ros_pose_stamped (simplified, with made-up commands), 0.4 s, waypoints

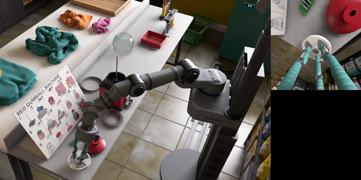R 636 469 57, 12 32 -94, -42 -84 -34, 39. Base. Camera 240 1260 1362, 13 -72 -68, -96 -25 8
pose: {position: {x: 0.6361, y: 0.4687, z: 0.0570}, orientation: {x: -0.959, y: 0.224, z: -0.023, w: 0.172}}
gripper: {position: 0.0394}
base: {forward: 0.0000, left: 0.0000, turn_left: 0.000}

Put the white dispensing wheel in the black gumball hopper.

pose: {position: {x: 0.6132, y: 0.4250, z: 0.1463}, orientation: {x: -0.879, y: 0.462, z: 0.025, w: 0.118}}
gripper: {position: 0.0358}
base: {forward: 0.0000, left: -0.0002, turn_left: 0.000}
